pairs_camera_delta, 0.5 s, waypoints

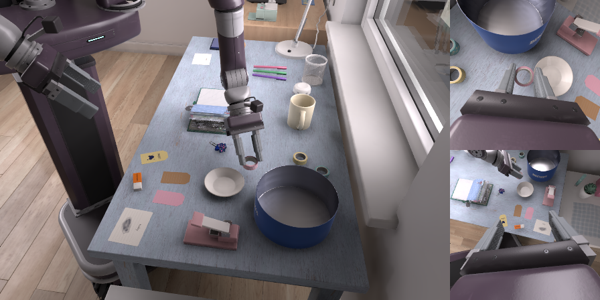R -275 -107 698, 66 48 57, 23 59 -77, 94. L 70 24 923, 20 98 5, -95 21 -22, 38. Camera 706, 1 -74 -67

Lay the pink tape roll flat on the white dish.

R: position x=+0 y=+0 z=+0 rotation rx=+0.0 ry=+0.1 rz=-0.1 | L: position x=-60 y=+14 z=-16 rotation rx=-0.3 ry=+8.3 rz=+7.8 grip=-4
